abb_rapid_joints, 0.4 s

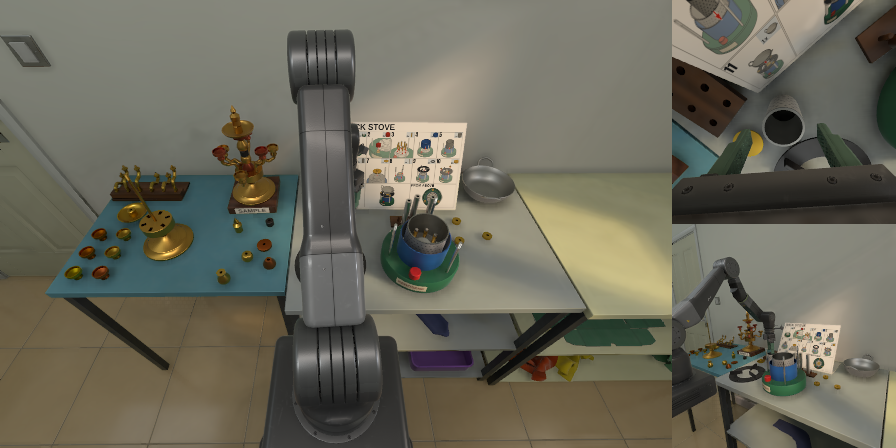R joints -4 58 74 0 49 40, 639 -27 888, 0 0 -100, -59 -81 0, 78. Torso joints 535. Base. Head 0 48. Camera -89 0 1575, 67 0 -75, 0 -100 0
MoveAbsJ [-3.9,57.7,73.6,-0.3,48.6,39.9], vmax, fine, tool0;
g_MoveTo 77.7;
Set_torso [535.0];
Set_base [0.0,0.0,0.0];
Set_head [0.1,48.1];

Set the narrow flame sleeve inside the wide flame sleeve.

MoveAbsJ [-3.9,61.3,73.5,-0.3,45.1,39.9], vmax, fine, tool0;
Set_base [0.0,-0.1,0.0];
